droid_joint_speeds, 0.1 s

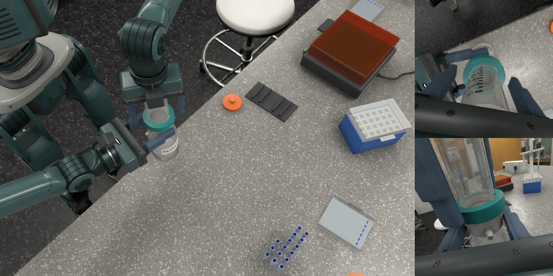R joints 71 48 -105 110 -114 -20 0, 449 -4 1066, 36 93 -4, 93 -36 -1, 56. L joints 98 13 -93 90 -82 89 -150, 446 -6 1108, 1 0 -100, 72 69 1, 86. Torso joints 498. Base. Camera 746 -326 1743, -24 44 -87, 86 51 2

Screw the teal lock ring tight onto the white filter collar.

[-0.01, 0.00, 0.01, 0.00, 0.00, 0.01, -0.01, 0.58, 0.17, -0.03, 0.10, -0.05, 0.15, 0.15, 0.35, 0.20, 0.000, 0.000, 0.000, 0.00]
